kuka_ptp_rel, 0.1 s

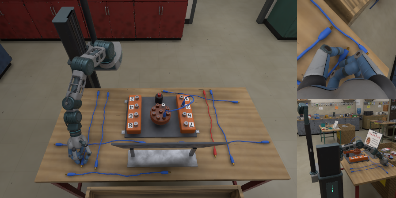R joints 76 28 68 61 -14 12 84, 9 -818 18, 8 -65 -76, -100 -2 -8, 19, tips 0 -24 158, -15 0 130, 0 14 157, 23 0 97. Torso joints 570. Base. Camera 390 -1143 990, 1 62 -78, 100 -1 0

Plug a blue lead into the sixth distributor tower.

PTP_REL {A1 0.00, A2 0.07, A3 -0.08, A4 0.11, A5 -0.07, A6 -0.04, A7 -0.03}
GRIP(0.5)
SET_thumb({thumb_x 0.0, thumb_y 2.5, thumb_z 0.3})
SET_middle({middle_x 0.0, middle_y -1.0, middle_z -1.0})
SET_base({forward 0.3, left 0.0, turn_left 0.07})
